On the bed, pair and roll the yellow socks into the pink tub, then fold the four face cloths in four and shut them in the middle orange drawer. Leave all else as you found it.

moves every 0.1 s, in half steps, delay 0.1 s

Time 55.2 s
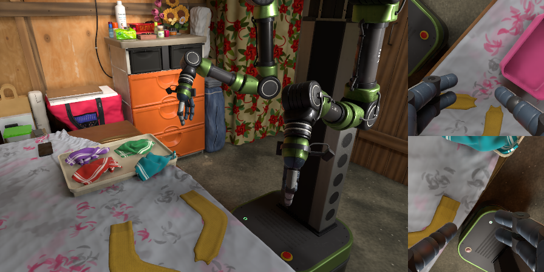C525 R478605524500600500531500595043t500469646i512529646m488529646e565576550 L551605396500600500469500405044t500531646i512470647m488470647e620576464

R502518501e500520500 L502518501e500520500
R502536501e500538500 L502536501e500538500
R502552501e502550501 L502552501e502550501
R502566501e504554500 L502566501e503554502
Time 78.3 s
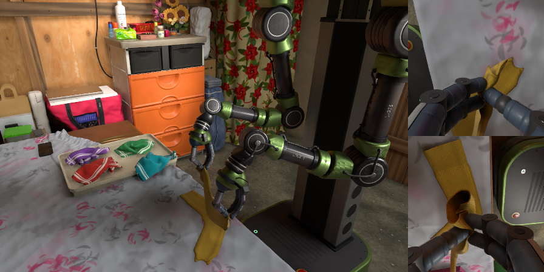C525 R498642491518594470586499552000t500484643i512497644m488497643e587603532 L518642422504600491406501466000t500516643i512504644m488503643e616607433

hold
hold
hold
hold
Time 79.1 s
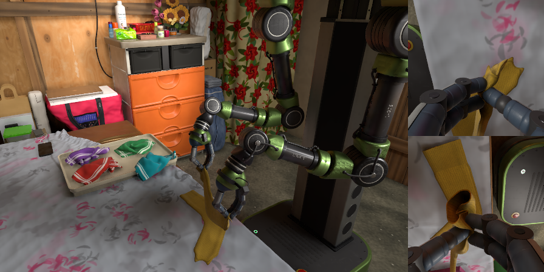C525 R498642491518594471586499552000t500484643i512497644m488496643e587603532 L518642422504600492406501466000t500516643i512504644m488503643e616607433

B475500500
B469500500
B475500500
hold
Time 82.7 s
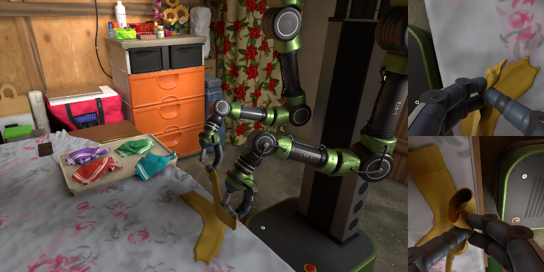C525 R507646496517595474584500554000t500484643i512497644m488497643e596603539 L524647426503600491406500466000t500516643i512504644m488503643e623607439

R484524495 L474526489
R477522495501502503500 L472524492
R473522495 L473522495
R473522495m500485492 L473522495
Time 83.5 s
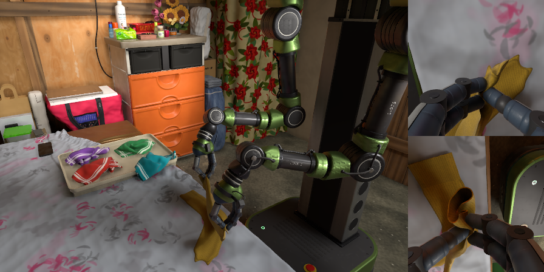C525 R499655494516595475585500553000t500484643i512497644m488496643e589605537 L515655423503600492406500467000t500516643i512504644m488503643e615606438

R474528496496504500500 L474528496
R474528496497504498500 L474528496
R474528496497504498500 L474528496
R477528495 L475528494
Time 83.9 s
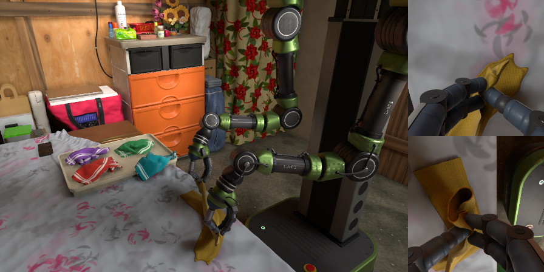C525 R495659493517595472586500551000t500484643i512497644m488496644e585606536 L510660422503600492406500467000t500516643i512504644m488503643e611605438

R477530495 L475528494
R477530495499502502500 L477528495
R477530495 L477530495
R477530495498504499500 L477530495
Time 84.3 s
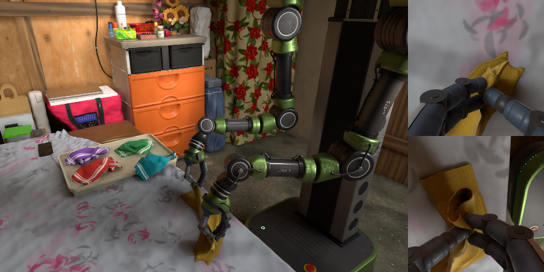C525 R491664493517594471587500550000t500484643i512497644m488496644e581606535 L506665421503600492406500467000t500516643i512504644m488503643e606604438

R477530495 L477530495
R479530496 L479530496
R479528496499502502500 L479528496
R482526496 L482526496
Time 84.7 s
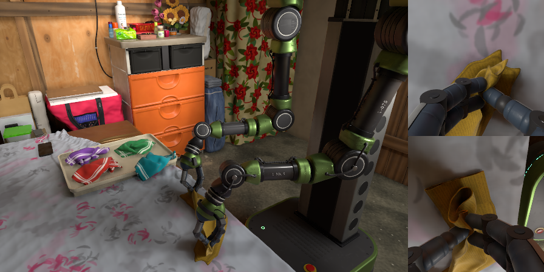C525 R487669492517594470587500549000t500484643i512497644m488496644e577607534 L502670421503600492406500467000t500516643i512504644m488503643e602603437

R486522496500502500500 L483522497
R489518498500502500500 L488516497
R494510499 L494512499
hold
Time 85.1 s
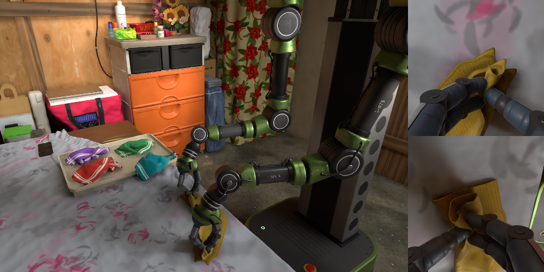C525 R485673491517594470588500548000t500484643i512497644m488496644e574607534 L499674420503600492406500467000t500516643i512504644m488503643e599602437

hold
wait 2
Rt500519492i500488493m500488493 Lt500481491i500514492m500511494
Rt500507497i500504499m500505499 L503498499t500492497i500497499m500495500
R504498500t500492502i500524503m500525503 Lt500508501i500476502m500475503
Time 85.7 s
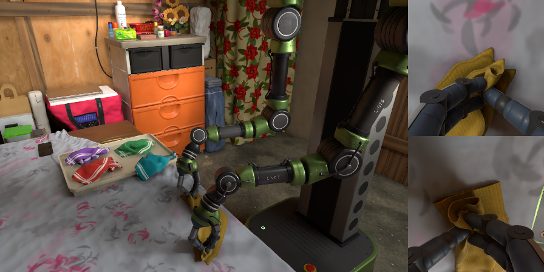C525 R484674491516594470588500548000t500484643i512497644m488497644e574607534 L499674420503600492406500467000t500516643i512503644m488503643e599602437

Rt500485503i500531503m500531503 L504496500t500515502i500469502m500469503
R504498500t500482503i500530502m500530502 Lt500518503i500469501m500471502
R504498500t500489502i500518501m500518501 L504498500t500511502i500481501m500483501
R504498500i500508500m500508500 L504498500t500504501i500492500
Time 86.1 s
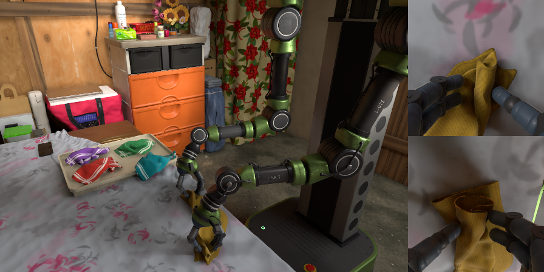C525 R485674491516594470588500548041t500470645i512528646m488528646e575607534 L500674420503600492406500467042t500531645i512472646m488472646e599603437

R504496500i500502500m500502500 L504498500
R504496500 L504498500
L504498500
R504498500 L504498500
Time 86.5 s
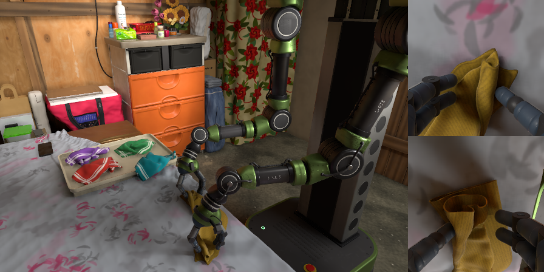C525 R485673491516594470588500548044t500469646i512530646m488530646e575607534 L500674420503600492406500467045t500532646i512470646m488470647e600603437

R503496502 L504496500
R501484503 L504484500500498500500
R497468505502496501500 L503468499500496500500
R491448506503492502500 L503448499502492501500
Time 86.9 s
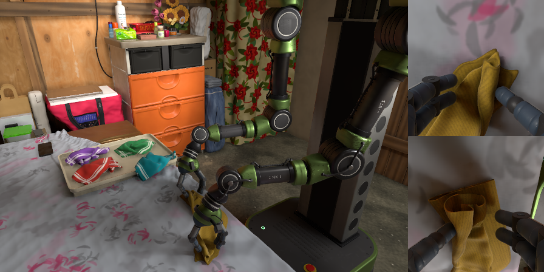C525 R486672492517594470588500548044t500469646i512530646m488530646e576607534 L500672420503600492406500466045t500532646i512470646m488470647e601603437

R487432511507490504500 L502432497503486502500
R482428510509484505500 L507428492504478500500
R480434509509480508500 L512432488504470500500
R480444506511474509500 L521440485503464502500
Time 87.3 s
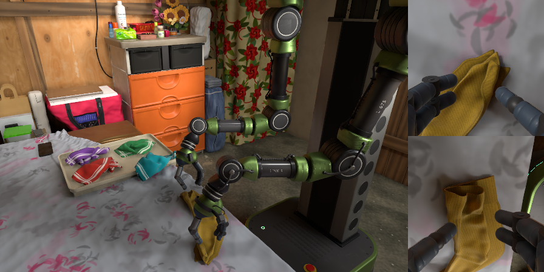C525 R483661493516596475584500555044t500469646i512530646m488530646e573607534 L501661419503600494410500456045t500532646i512470646m488470647e602603437

R478454505513472510500 L533446480505462503500
R477460503514472511500 L544454478505460503500
R478466501514472511500 L552460473505460503500
R479468499513472513500 L559468473503460502500
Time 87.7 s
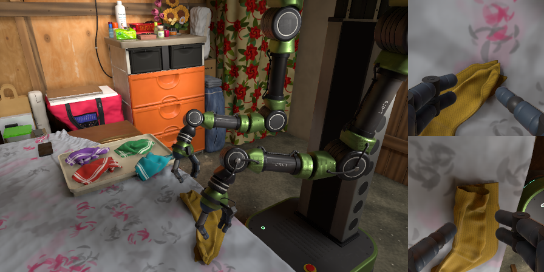C525 R479654494513598484574501567044t500469646i512530646m488530646e569607533 L507653416501600497422500438045t500532646i512470646m488470647e606604437

R479472496512472512500 L563474470503460502500
R481474493512472512500 L567482471503460502500
R478474489510472511500 L570488470503460502500
R478476486508472510500 L576494471502460501500
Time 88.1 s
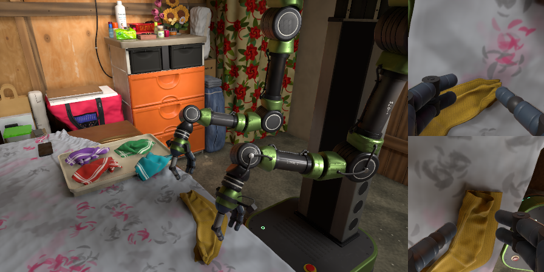C525 R475650493508599493563501578044t500469646i512530646m488530646e565607532 L517650411500600500438500422045t500532646i512470646m488470647e613606437

R477478484506472509500 L585498472500460500500
R474478482506474509500 L591500473500462500500
R474480482506474509500 L596500474500464500500
R474482482505476508500 L593500477500466500500
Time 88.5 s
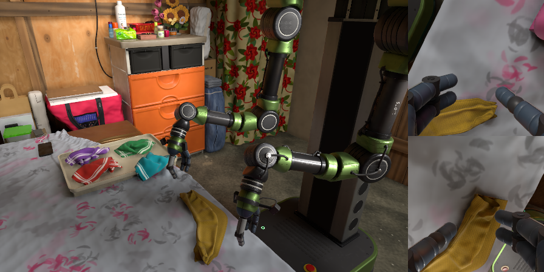C525 R471647491504600497550500587044t500469646i512530646m488530646e560606530 L531650407499600500456500410045t500532646i512470646m488470647e624607438

R477486484505478508500 L588498479498468499500
R479488488503482507500 L576498483499474497500
R485492491501488505500 L559498487499480497500
R490494494501492503500 L537500492
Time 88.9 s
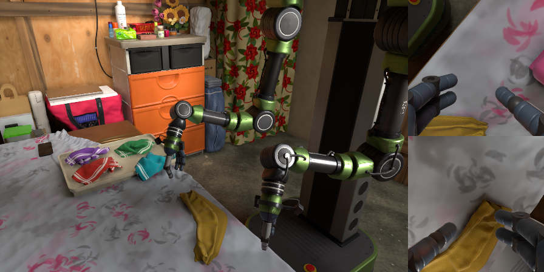C525 R467645488501600500540500592044t500469646i512530646m488530646e556606529 L544650404500600500470500404045t500532646i512470646m488470647e633607440

hold
L508500498500498500500
hold
hold
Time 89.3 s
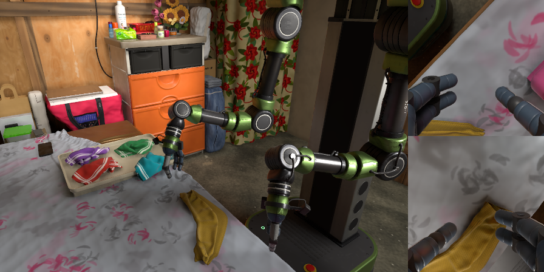C525 R467645488500600500539500592044t500469646i512530646m488530646e555606528 L547650404500600500473500404045t500532646i512470646m488470647e634607441

hold
R505500484
R509500466500498500500
R515502441500496500500
R519504423500494500500
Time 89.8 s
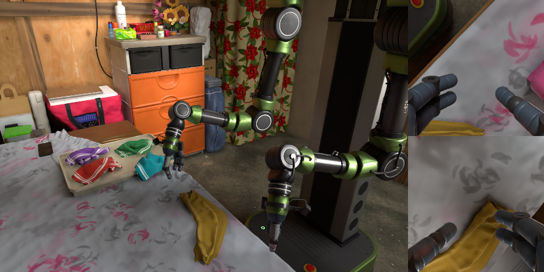C525 R467645485500600500538500592044t500469646i512530646m488530646e554606528 L547650404500600500473500404045t500532646i512470646m488470647e634607441

R522506406500492500500
R526508396499490502500
R531510392499490502500
R534514390499490502500
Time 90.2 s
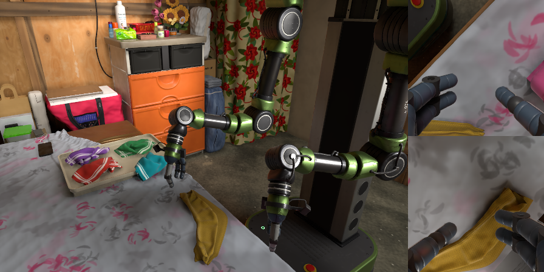C525 R471646470500600500534500594044t500469646i512530646m488530646e553605524 L547650404500600500473500404045t500532646i512470646m488470647e634607441

R538514392500490500500
R541516394500490500500
R546518394500492500500
R549520396497492501500
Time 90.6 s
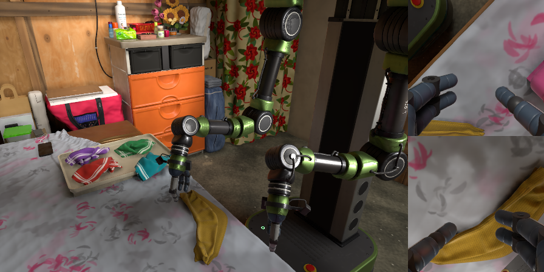C525 R477649452500600501529499596044t500469646i512530646m488530646e551604519 L547650403500600500473500404045t500532646i512470646m488470647e634607441

R552518398497492501500
R554520399497492501500
R556522401500494500500
R555524402500494500500
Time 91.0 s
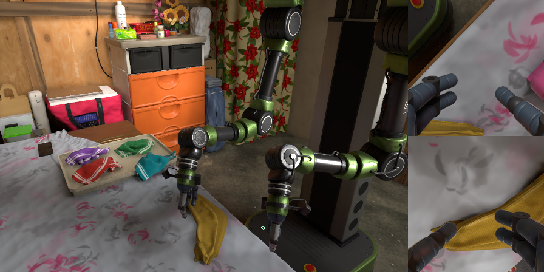C525 R485652436500600500525500597044t500469646i512530646m488530646e550603513 L547650403500600500473500404045t500532646i512470646m488470647e634607441

R555530405500494500500
R553538408497492501500
R545552422497492501500
R530562439
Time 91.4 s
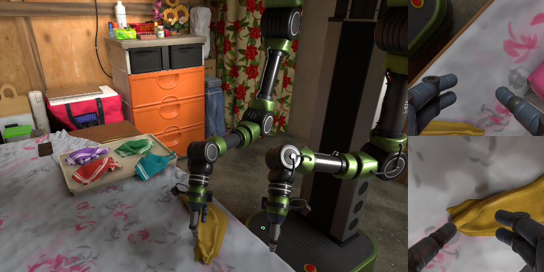C525 R494658420500600501521499598044t500469646i512530646m488530646e550601506 L547650403500600500473500404045t500532646i512470646m488470647e634607441

R517564461498496499500
R506556478
R502538492
hold
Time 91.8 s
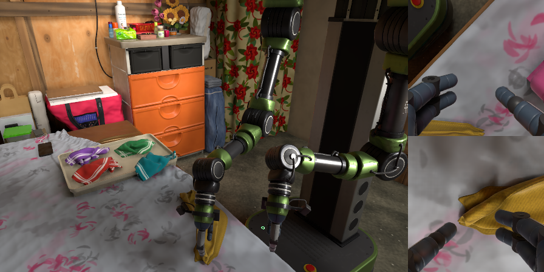C525 R497668414500600501519499598044t500469646i512530646m488530646e548599502 L547650403500600500473500404045t500532646i512470646m488470647e634607441

hold
hold
hold
hold
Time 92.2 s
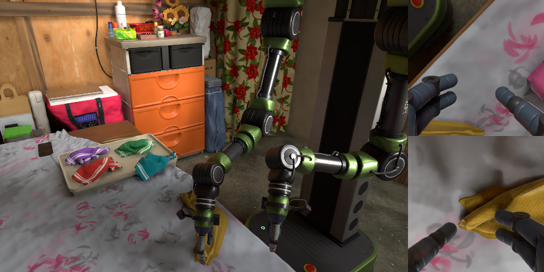C525 R497669414500600500519500598044t500469646i512530646m488530646e548599502 L547650403500600500473500404045t500532646i512470646m488470647e634607441

hold
hold
R499498502
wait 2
R502502501502500501500
R501506503
R501512503504500500500
R500516504507500500500
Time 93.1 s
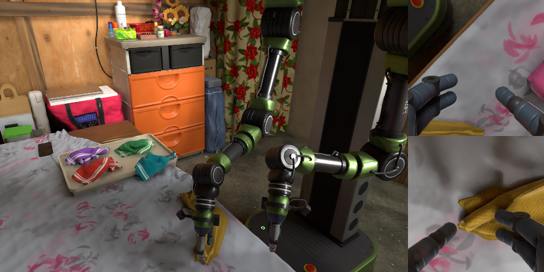C525 R497670414500600501519499598044t500469646i512530646m488530646e548599501 L547650403500600500473500404045t500532646i512470646m488470647e634607441

R499520506508500498500
R499522506508500498500
R499518506
R500514504505500499500
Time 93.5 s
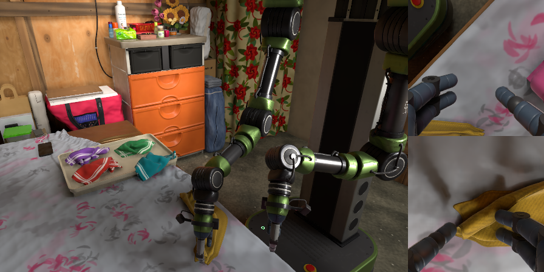C525 R496674415501600506519494598044t500469646i512530646m488530646e546598499 L547650403500600500473500404045t500532646i512470646m488470647e634607441

hold
hold
hold
hold
hold
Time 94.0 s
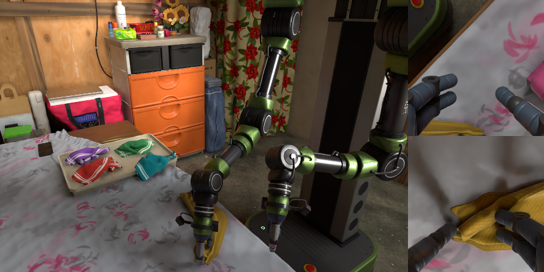C525 R497675415501600507519493598044t500469646i512530646m488530646e546597498 L547650403500600500473500404045t500532646i512470646m488470647e634607441

R500502500
hold
R502504501
R501504503
R501506503
R501508503
